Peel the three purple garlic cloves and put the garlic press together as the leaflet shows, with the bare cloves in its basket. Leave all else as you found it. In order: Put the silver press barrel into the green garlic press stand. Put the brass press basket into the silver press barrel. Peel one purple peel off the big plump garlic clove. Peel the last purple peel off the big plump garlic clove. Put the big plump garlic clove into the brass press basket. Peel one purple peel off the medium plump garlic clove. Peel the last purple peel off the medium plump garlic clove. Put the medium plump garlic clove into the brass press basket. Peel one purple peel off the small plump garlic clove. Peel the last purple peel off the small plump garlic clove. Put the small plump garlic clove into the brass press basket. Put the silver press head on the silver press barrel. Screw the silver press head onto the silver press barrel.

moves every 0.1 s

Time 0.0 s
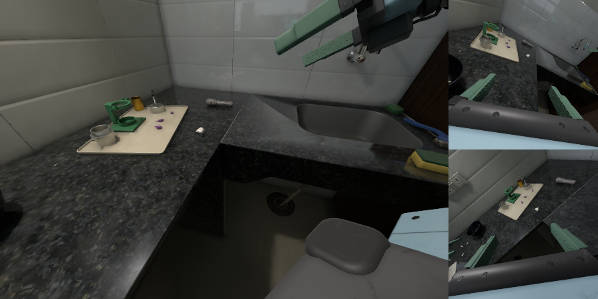C536 R531505326430552549567523571110e632521296 L425536265531530590594476476110e402498141 E465537

hold
E507500
E524500
E550501
E579501
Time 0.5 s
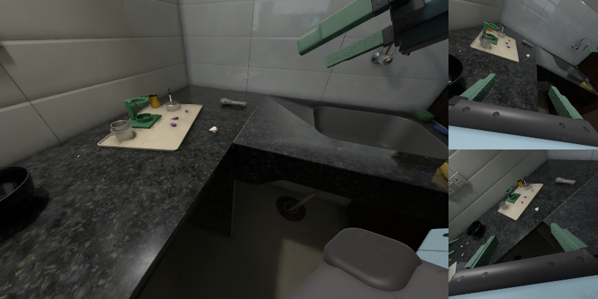C536 R543505322437552557575523562110e640521279 L430536274542530586590476464110e392498155 E472537

E607501
E630501
E649501
E662502
E669502
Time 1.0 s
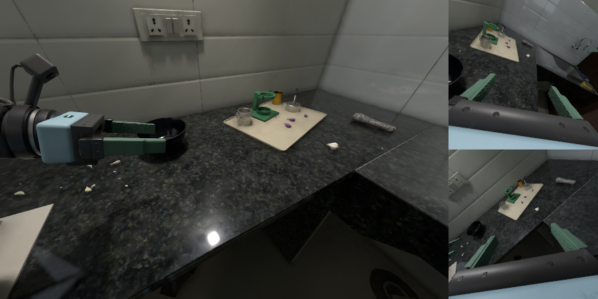C536 R596505271492552585597523495110e638521174 L481535312589530534542476412110e372497250 E515537

E668502
E660501
E645501
E625501
E600501
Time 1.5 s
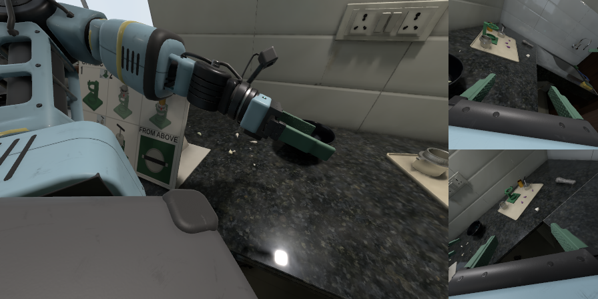C537 R598504191556552564563523426110e557521093 L548535303586530459465476409110e428497339 E561538

E571501
hold
hold
hold
hold
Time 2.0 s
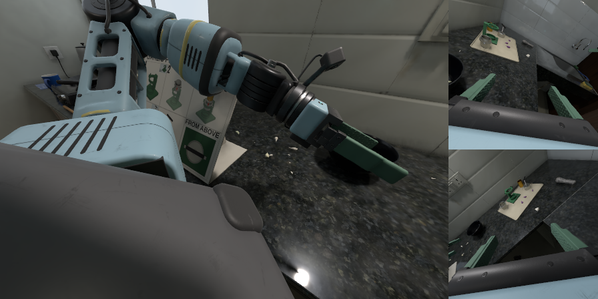C537 R589504174567552552548523415110e530521086 L562535293577530444449476417110e450497351 E572538

hold
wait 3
R499496500e500497500 L500496500e499499501
R499490500e499491500 L499490500e499496502
R499485500e497484499 L499484500e499490503
R499480500e496479499 L500479500500500499500e499485502
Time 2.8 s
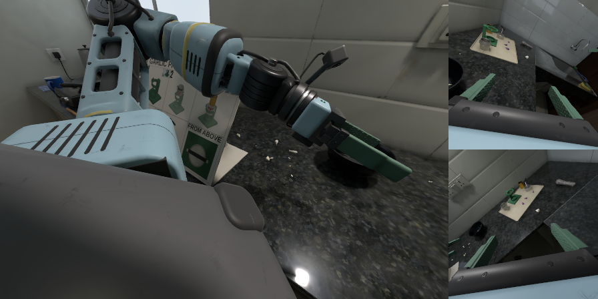C537 R590504174567552552548523415110e531521086 L563535293577530444449477417110e451500352 E572538

R500476499e494475500 L500475500e498482500
R500475499e494474500 L500475500e498480499
R500475500500500499500e495474500 L500476500e498480499
R500477500e496477500 L500478500e499481500
R500479500e496478500 L500479500e499482500
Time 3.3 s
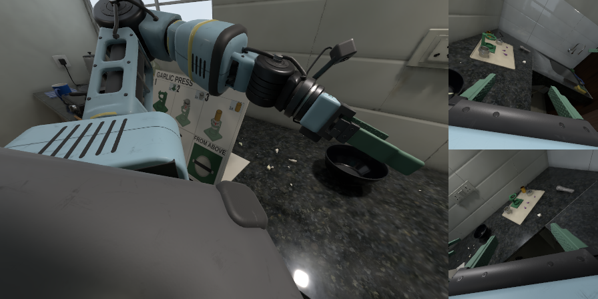C537 R593502175568552552548523415110e531519087 L565533294577530444449477417110e453501353 E572538

R500481500e497479500 L500480500e499483501
R500481500e497478500 L500480500e499483501
R500480500e497479500 L500480500e500483501
R500480500e497478500 L500480500e499482500
R500481500e497479500 L500481500e499482500
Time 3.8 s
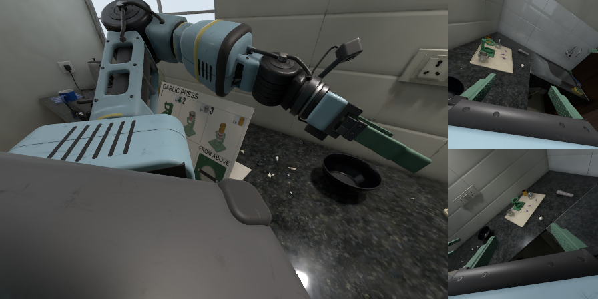C537 R595502176568552552548523415110e532518088 L568533295577530444449477417110e455502354 E572538

R499480500e496479500 L500480500500500499500e499482500
R500481500e497480499 L500481500e499483501
R500480500e496478499 L500481500e500482501
R500480500e496477499 L500480500e500482501
R500480500e496477499 L500480500e500482501
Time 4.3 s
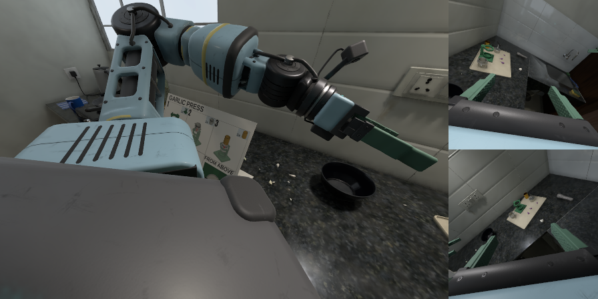C537 R599503177568552552548523415110e534517090 L572533297577529444448477417110e459504355 E572538

R500481500e496478499 L500481500e500482501
R501483500e496478499 L500483500e501483502
R501488500e497480498 L501488501500500501500e503486504
R502495501500500501500e499487498 Le503492504
R502500501 L501500501
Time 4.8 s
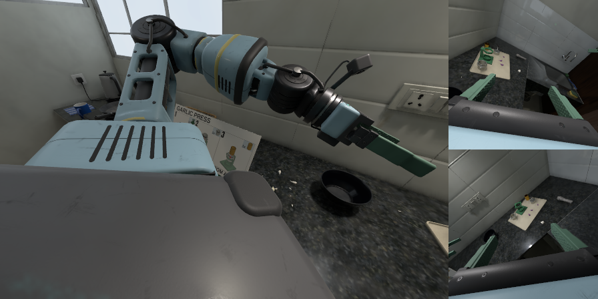C537 R605508179567552552548523415110e537517090 L577539298577530444449477417110e465507358 E572538

R501502500 L501502500
L500498499500500500500
hold
L499499500
E496501
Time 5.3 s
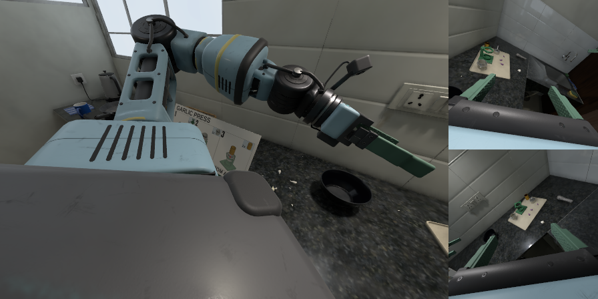C537 R604508179567552552548523415110e537517090 L577539298577530444449476417110e464507358 E572538

E481505
E454513
E422522
E392530
E367536
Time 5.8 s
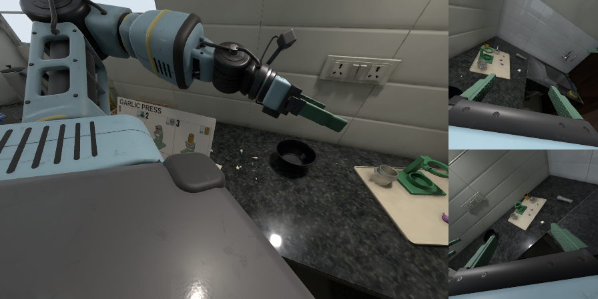C543 R615505218545552572574523437110e582515111 L548536320592530473480476405110e422505338 E552544

E350541
E341544
E341544
E351541
E368536
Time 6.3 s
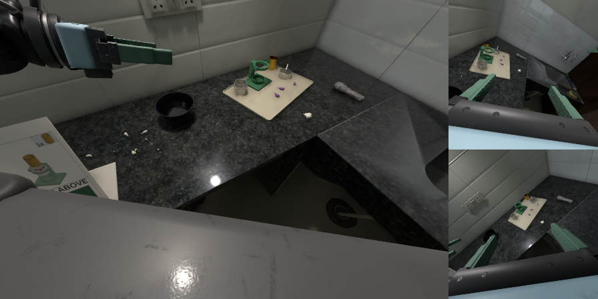C556 R588501308477552582597523512110e644511212 L467532327581530550557476421110e369500246 E504557

E394529
E426521
E458512
hold
hold
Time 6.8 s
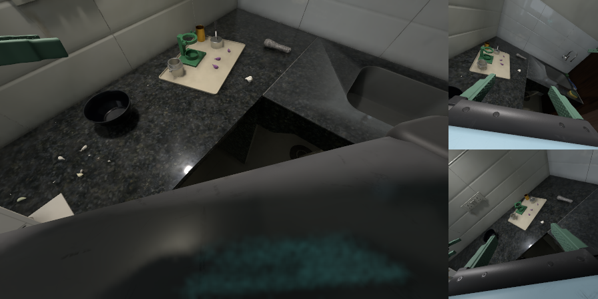C561 R559500333452552570587523543110e644510260 L438531312561530573579476444110e372499203 E485562

hold
hold
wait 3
B502497503
B504493508
B507489513
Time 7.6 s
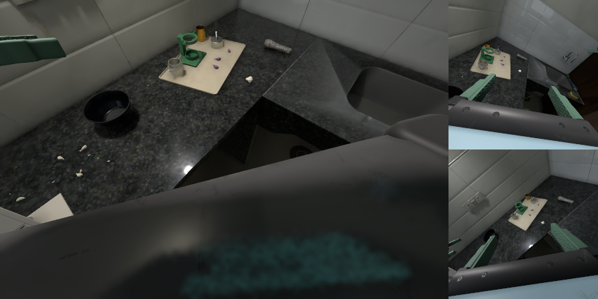C561 R559500333452552570587523543110e644510259 L438531312561530574580476444110e372499204 E485562

B509485518
B512481522
B514478527
B516475530
B518472534
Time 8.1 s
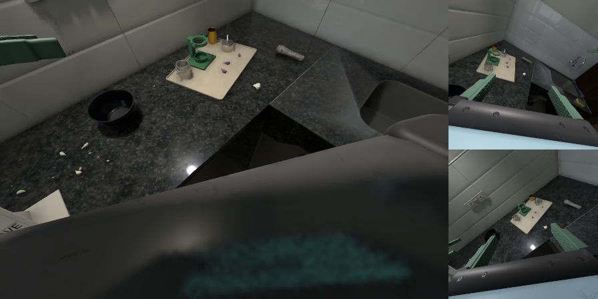C561 R559500333452552570587523543110e643510257 L438531312561530574580476444110e371499203 E485562

B520469537
B522466540
B523465541
B523464543
R499500500 B524464545
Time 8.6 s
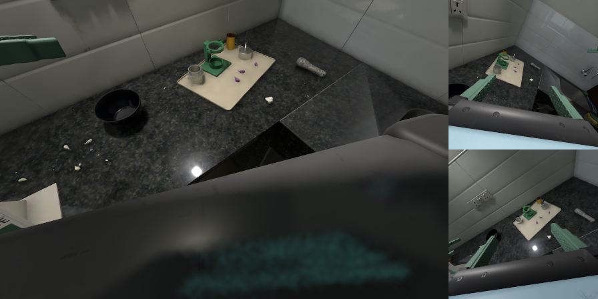C561 R559500333452552570587523543110e643509256 L438531312560530574580476444110e370499204 E485562

B524463545
B524463545
B524464544
B524465543
B522466541
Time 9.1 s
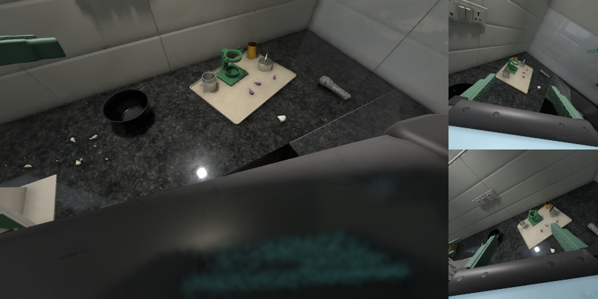C561 R559500333452552570587523543110e643509257 L438531312560530574580476444110e370499203 E485562

B520468538
B519470536
B518472533
B516476529
B513479525
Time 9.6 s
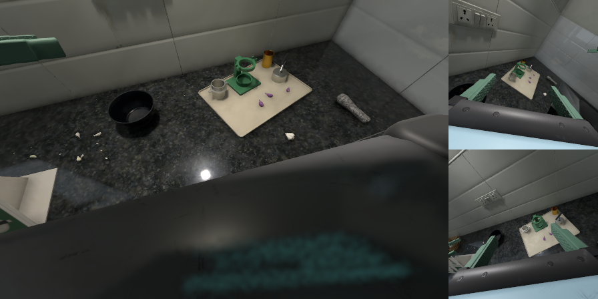C561 R559500333452552570587523543110e643509258 L438531312560530574580476444110e371499203 E485562

B510483520
B508487515
B506491511
B503495506
hold
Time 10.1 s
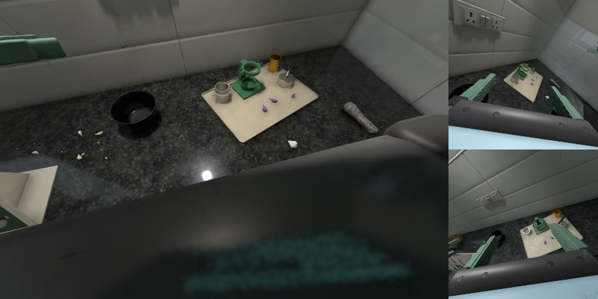C561 R559500333452552570587523543110e643509260 L438531312560530574580476444110e372499203 E485562

hold
E499498
E489484
E472460
E457439
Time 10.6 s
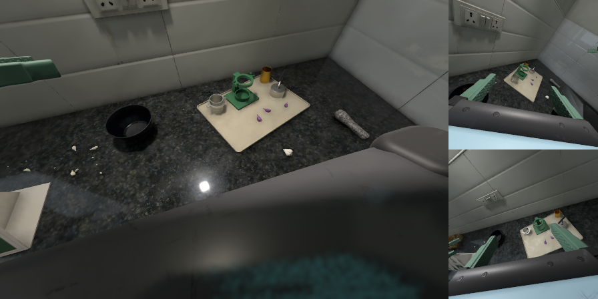C558 R555501334449552568585523547110e642510265 L435532308557530576582476448110e373500196 E483559

E454434
E466452
hold
hold
hold
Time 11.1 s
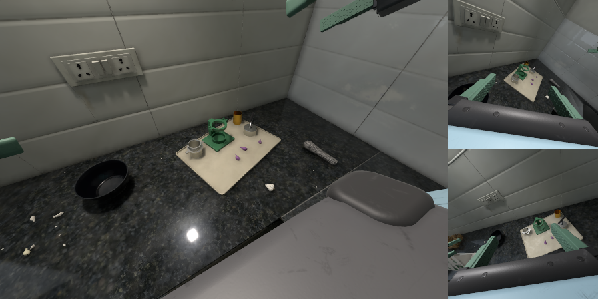C544 R537505337438552558576523561110e635515284 L423536291544530585590476462110e382504171 E473545

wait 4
R500500501
R500499502500501501500
R501497504501502502500
R502496507502502504500
R503494510502503505500
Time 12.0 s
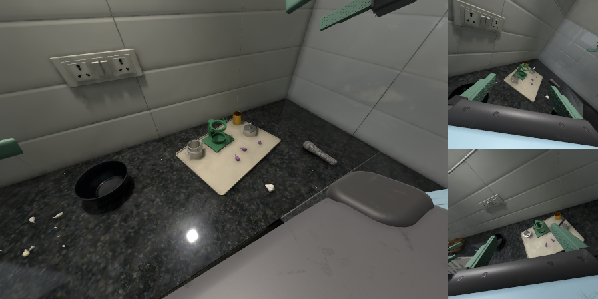C544 R538504340437549561577525559110e635516285 L423536291544530585590476462110e382504171 E473545

R503493512502504506500
R504491514503504507500
R505490516503505509500
R506488518503506510500
R507487520504506511500e502508501
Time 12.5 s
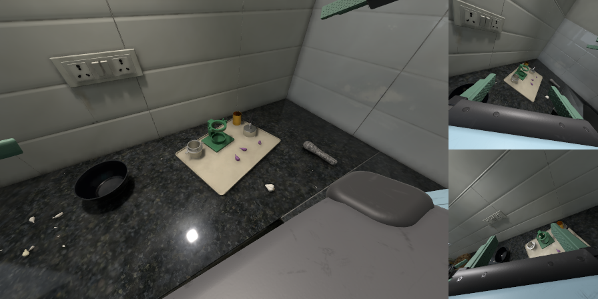C544 R540498348437535569577535553110e636520286 L423536291544530585590476462110e382504171 E473545

R508486521505506512500e502510502
R509485521506506512500e502512504
R510485522506506513500e501513505
R510485523506505514500e501515506
R511484522507505515500e501517506
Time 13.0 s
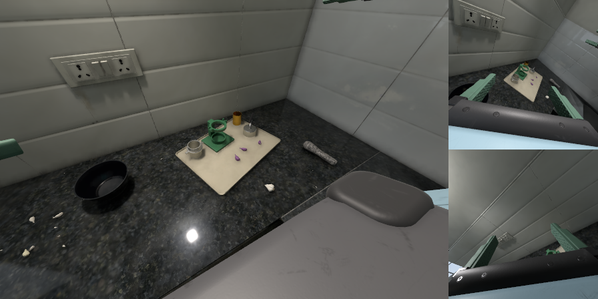C544 R545490360438512578572548550110e637526289 L423536291544530585590476462110e382504171 E473545

R512483521507505515500e500515506
R512485521507504515500e499518508
R511484520508503515500e499518508
R510486519509502515500e497517509
R509487517509501514500
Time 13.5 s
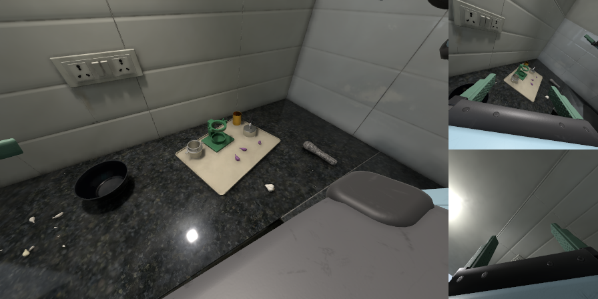C544 R552482371443484581560559554110e636535292 L423536291544530585590476462110e382504171 E473545

R507488514509500514500
R505491512509498513500e495521512
R502493510510497512500e493525513
R498495509510495511500e492523513
R493499506510494509500e491520512
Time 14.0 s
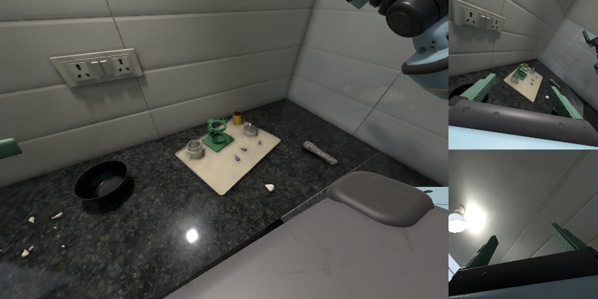C544 R553478377445458572542561567110e633544298 L424536291544530585590476462110e382504171 E473545

R489501503509493507500e490519512
R484505501509491505500e488519513
R479510501508490503500e488520513
R475513498508489501500e487519513
R470515495507487498500
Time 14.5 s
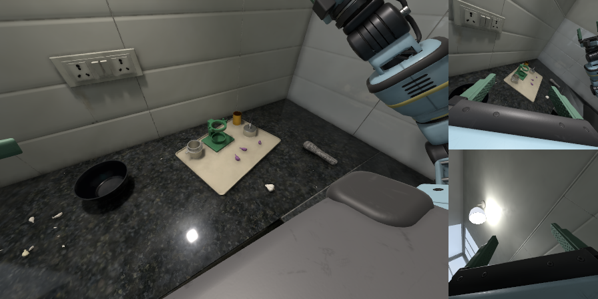C544 R542483377436445554525551582110e627555305 L424536291544530585590476462110e382504171 E473545

R466521494506486496500
R462525493505486494500
R458530492503486492500e482515513
R456533490502486490500e480515513
R451541489501486487500e479514514
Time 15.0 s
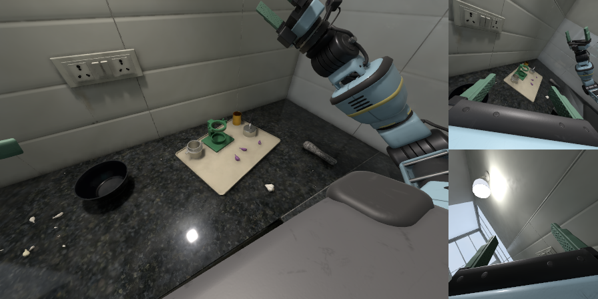C544 R520499372417453531509544589110e617563312 L423536292544530585590476462110e381504171 E473545

R451543489500486485500e480511513
R453545489499487484500e480509512
R455547489498489483500e479508512
R456551489498490481500e479508511
R459551491497492480500e478506511
